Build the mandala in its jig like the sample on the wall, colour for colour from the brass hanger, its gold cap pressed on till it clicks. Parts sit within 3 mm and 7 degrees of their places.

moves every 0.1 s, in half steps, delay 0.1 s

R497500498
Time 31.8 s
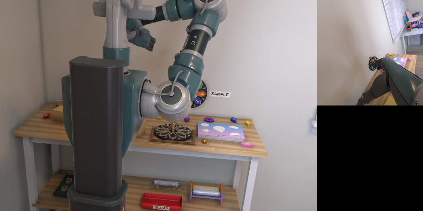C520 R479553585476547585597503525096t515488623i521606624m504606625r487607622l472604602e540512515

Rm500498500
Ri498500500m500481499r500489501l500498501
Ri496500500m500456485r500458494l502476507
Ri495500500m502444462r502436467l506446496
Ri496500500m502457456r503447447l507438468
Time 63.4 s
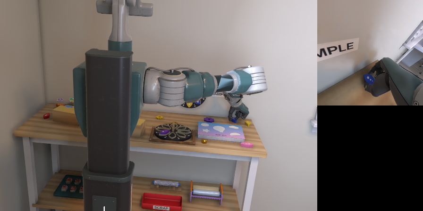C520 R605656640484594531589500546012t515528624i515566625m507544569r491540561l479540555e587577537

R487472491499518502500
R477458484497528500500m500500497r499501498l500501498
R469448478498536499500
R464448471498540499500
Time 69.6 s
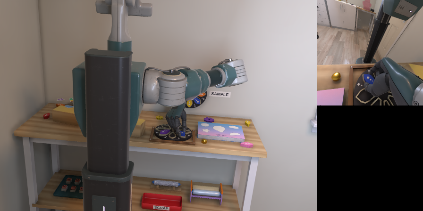C520 R533653582527594480442499418014t514527624i515567625m507545564r490542557l478541552e574575556

hold
hold
hold
Rt500499500i500501500
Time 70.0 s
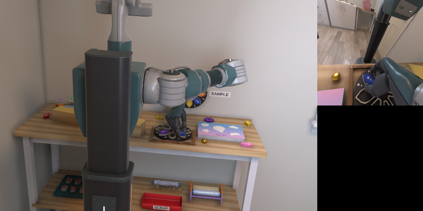C520 R533653582527594480442499418015t514526624i515567625m507545564r490542557l478541552e574575556

hold
hold
Rt500498500i500501500m500499503r500500502l500499502
Ri500502500m500500506r500499504l500500503
Rr500499503l500499503
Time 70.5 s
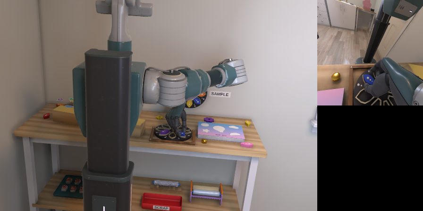C520 R533653582527594480442499418016t514525624i515568625m507544564r490542557l478541552e574575556

Rm500500505l500500503
Rm500500502r500500502
R498496499
R498488499m500500501r500500502
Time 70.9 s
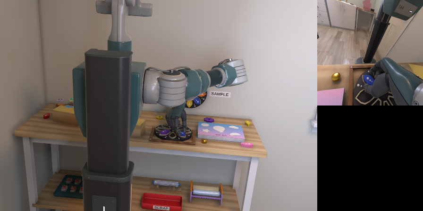C520 R533653582527594480442499418018t514524624i515570625m507544571r490541561l478541556e574575556

R498478499t501497500i500502500r500500502l500500501
R500468497m499500502r500500502
R500466497t501497501i500502501r500500502l500500501
R498478499m500500502r500500502l501500501
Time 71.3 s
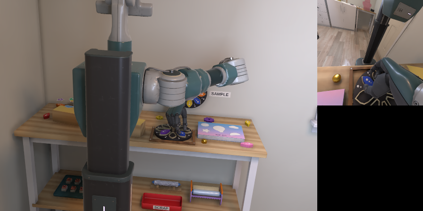C520 R533648582527594480442499418021t515522624i515572625m507544572r490541563l478541557e575574555

R502494497503498500500i500501500
R516500492512494501500r500499501
R537498487520492502500m500500501r500499501l500499501
R563496481525490503500
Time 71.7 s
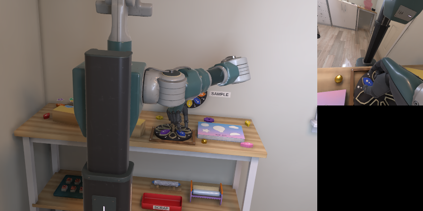C520 R534646582527595482443501418023t515521625i515573625m506544574r490541565l478541558e577572552

R584498476525488506500
R598500474524488508500l500499501
R605498474520488507500
R606498476515488506500
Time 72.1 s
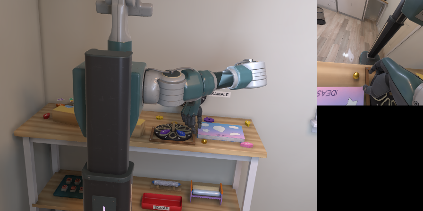C520 R549646579523597502450514415023t515521625i515573625m506544574r490540566l478540559e589572534

R605498477510490507500
R605498477504490508500l501500500
R606500480500490507500e509504457
R607502478494492508500e505502476
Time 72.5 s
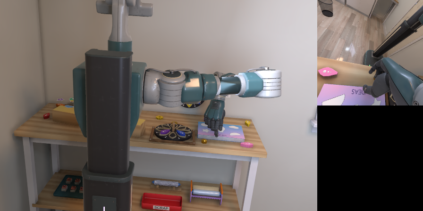C520 R575646574516598514456519412023t515521625i515573625m506544574r490540566l478539559e595574516

R603506480490494510500e501502491
R593514483488494513500e498504513
R577520486486494512500e495504531
R551520490486496509500
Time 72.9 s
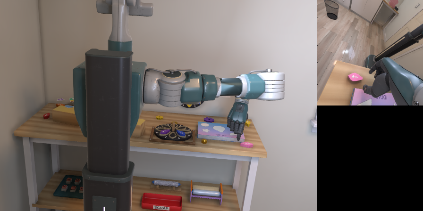C520 R595647570508599509459512409023t515521625i515573625m506544574r490540566l479539559e595575514

R529514494490498507500
R511506498
R501500498498498499500
hold
